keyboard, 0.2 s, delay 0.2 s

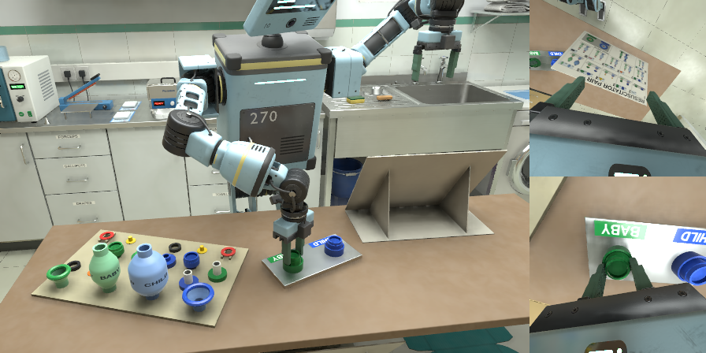R 69 647 855, 0 100 0, 68 0 73, 42. L 488 236 1160, 0 100 0, 95 0 30, 110. Base. Camera 700, 0 43 90, 100 1 0

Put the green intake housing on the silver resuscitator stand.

R> x10
